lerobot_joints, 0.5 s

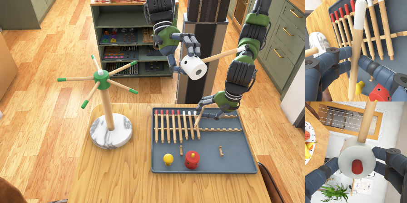R joints 7 22 122 16 -96 -34, 692 -188 1396, 88 47 -5, -9 27 96, 42, tips 0 -30 144, 12 29 146, -12 29 146. L joints -23 32 72 0 -100 -89, 587 -92 1085, -20 -62 -76, 32 69 -65, 5, tips 0 10 143, 12 -12 146, -12 -12 146. Torso joints 816. Base. Camera 1234 -269 1762, -72 -2 -69, -3 100 0
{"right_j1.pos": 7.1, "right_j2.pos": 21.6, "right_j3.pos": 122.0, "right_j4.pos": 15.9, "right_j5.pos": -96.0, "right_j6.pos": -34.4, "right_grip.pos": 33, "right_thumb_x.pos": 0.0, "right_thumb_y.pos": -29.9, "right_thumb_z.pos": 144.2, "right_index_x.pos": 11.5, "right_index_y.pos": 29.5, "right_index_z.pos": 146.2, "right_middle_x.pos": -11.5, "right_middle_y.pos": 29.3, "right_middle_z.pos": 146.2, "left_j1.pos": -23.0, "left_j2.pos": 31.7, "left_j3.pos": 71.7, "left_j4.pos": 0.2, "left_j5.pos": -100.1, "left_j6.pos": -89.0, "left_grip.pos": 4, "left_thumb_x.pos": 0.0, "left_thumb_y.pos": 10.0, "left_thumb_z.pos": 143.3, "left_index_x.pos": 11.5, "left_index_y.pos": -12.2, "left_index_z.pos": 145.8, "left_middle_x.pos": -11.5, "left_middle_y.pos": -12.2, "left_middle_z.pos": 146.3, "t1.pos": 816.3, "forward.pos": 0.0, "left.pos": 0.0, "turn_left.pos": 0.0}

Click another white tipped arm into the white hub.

{"right_j1.pos": 7.2, "right_j2.pos": 21.5, "right_j3.pos": 122.0, "right_j4.pos": 15.9, "right_j5.pos": -96.0, "right_j6.pos": -34.4, "right_grip.pos": 22, "right_thumb_x.pos": 0.0, "right_thumb_y.pos": 0.3, "right_thumb_z.pos": 133.2, "right_index_x.pos": 11.5, "right_index_y.pos": 3.4, "right_index_z.pos": 138.1, "right_middle_x.pos": -11.5, "right_middle_y.pos": 3.4, "right_middle_z.pos": 137.3, "left_j1.pos": -13.8, "left_j2.pos": 36.4, "left_j3.pos": 68.7, "left_j4.pos": 40.3, "left_j5.pos": -73.6, "left_j6.pos": -129.5, "left_grip.pos": 0, "left_thumb_x.pos": 0.0, "left_thumb_y.pos": -15.4, "left_thumb_z.pos": 127.7, "left_index_x.pos": 11.5, "left_index_y.pos": 10.1, "left_index_z.pos": 134.5, "left_middle_x.pos": -11.5, "left_middle_y.pos": 12.0, "left_middle_z.pos": 133.7, "t1.pos": 816.4, "forward.pos": 0.0, "left.pos": 0.0, "turn_left.pos": 0.0}
